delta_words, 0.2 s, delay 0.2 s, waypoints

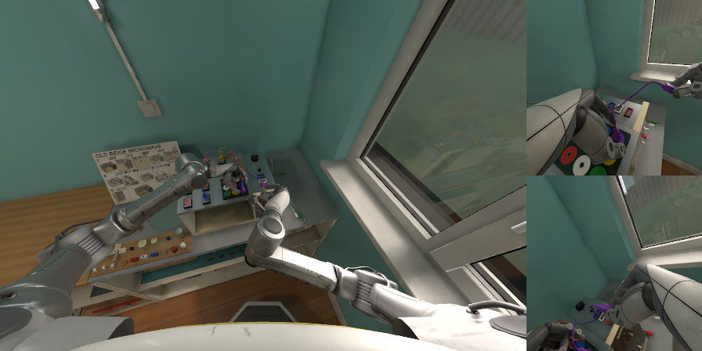R 12 520 394, -43 50 75, 86 -1 50, 1, tips 16 38 135, 17 61 135, 7 48 69, -11 46 61. L -93 592 458, 46 86 -22, -50 4 -87, 23, tips 14 -23 134, 16 -78 135, 7 -46 78, -11 -43 73. Base. Head 0 49. Camera 1636, 0 75 66, 100 0 0

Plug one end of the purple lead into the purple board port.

R left 5 up 1 away 1 tipaway 3 cw 1 close 1t503509497i501492497m500500499r500500499 L right 1 up 42 tipaway 0 close 1t500500500i500502500m499499504r500499499 B500500500 E499500
